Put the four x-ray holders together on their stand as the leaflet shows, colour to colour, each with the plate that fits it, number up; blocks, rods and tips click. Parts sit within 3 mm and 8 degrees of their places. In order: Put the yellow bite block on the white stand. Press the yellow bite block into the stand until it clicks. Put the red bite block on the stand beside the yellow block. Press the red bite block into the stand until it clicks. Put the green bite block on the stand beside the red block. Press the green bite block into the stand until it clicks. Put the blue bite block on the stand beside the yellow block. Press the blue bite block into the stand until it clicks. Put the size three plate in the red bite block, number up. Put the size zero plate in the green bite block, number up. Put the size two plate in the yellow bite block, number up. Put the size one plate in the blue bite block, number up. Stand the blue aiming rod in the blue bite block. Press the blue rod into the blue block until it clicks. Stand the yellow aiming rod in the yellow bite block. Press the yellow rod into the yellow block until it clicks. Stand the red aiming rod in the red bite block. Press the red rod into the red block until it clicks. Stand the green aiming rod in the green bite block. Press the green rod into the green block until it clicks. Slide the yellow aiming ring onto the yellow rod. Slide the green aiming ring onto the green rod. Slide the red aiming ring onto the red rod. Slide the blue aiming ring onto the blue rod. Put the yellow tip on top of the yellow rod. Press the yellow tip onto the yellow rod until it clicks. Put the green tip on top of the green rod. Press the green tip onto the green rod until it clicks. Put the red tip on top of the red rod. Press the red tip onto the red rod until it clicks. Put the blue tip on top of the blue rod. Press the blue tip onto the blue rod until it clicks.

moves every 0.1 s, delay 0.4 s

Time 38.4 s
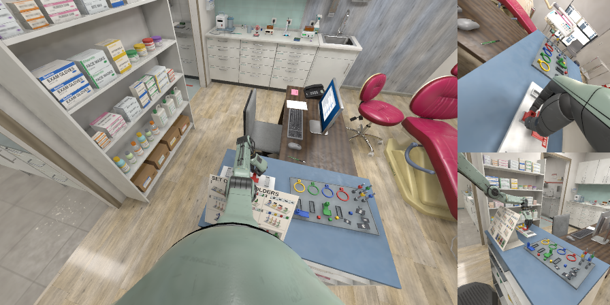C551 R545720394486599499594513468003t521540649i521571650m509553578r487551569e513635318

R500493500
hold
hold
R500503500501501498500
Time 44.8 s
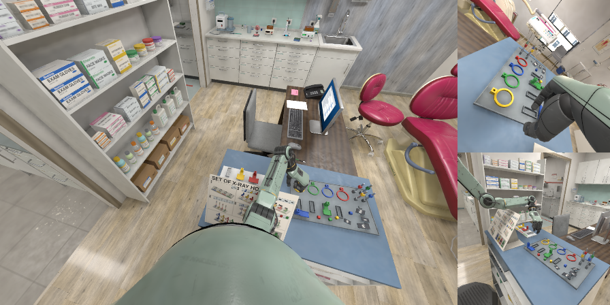C551 R600706360496600491593500462019t520530649i520582650m508552589r487549580e533648296

R546503481499496500500
R545507482500496500500
R542512482500496499500
R532515486500497499500
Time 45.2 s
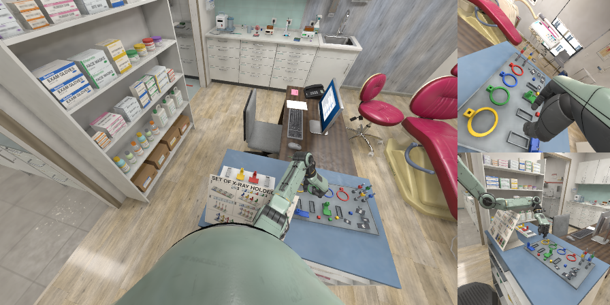C551 R621706352497600491595500468019t520530649i520582650m508552589r487549580e542646293

R517517493500498499500
R506514498
hold
R499501501
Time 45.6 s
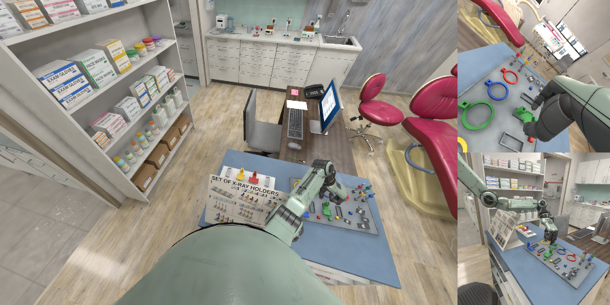C551 R640710344497599489596500474019t520530649i520582650m508552589r487549580e552641293

hold
hold
R501504504501499500500
R501509507501498499500
